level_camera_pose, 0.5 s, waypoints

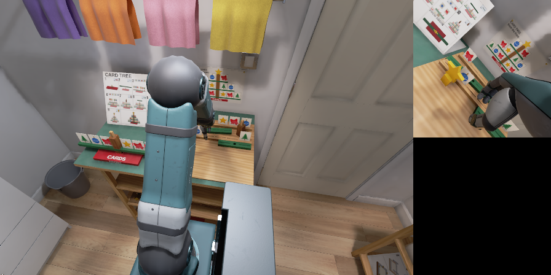R -1 664 642, 7 100 -4, 9 4 100, 36, tips 15 23 124, 21 72 125, 4 74 125. Base. Head -80 47. Camera 1650, 0 73 68, 100 0 0
R500666411507600496509504600036t500500500i500500500m500500500 B500500500 E500500

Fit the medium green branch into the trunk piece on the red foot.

R506678445507600496508503600036t500499500m500498500
